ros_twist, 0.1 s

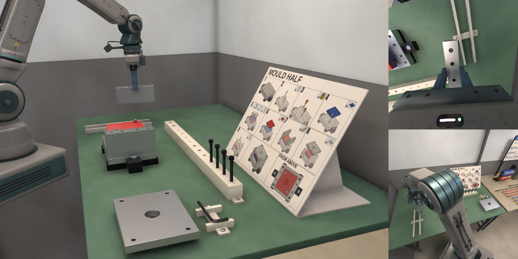R 535 -100 1025, 1 0 -100, 77 64 1, 30. Base. Camera -532 -1006 1263, 82 50 -29, 51 -86 -3

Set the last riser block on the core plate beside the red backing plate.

twist: {linear: {x: -0.208, y: -0.109, z: -0.001}, angular: {x: 0.01, y: -0.04, z: 0.19}}
gripper: {position: 0.015}
cmd_vel: {linear: {x: 0.000, y: 0.000}, angular: {z: 0.00}}
